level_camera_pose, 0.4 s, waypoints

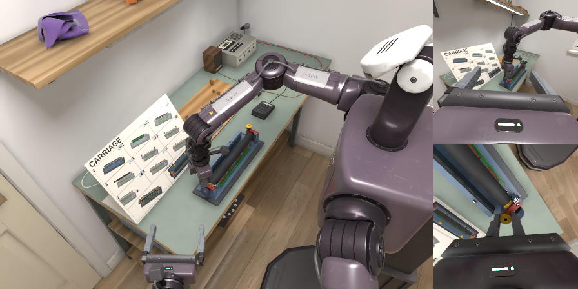R -101 935 658, -1 100 0, 34 0 -94, 24. L -135 698 344, 4 9 99, 100 -1 -4, 110. Base. Camera 1032, -4 75 67, 100 5 0
R475734414499600500534500406024 L466675336504509599600499496110 B500500500

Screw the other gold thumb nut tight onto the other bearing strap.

R475734415500600501456500410034
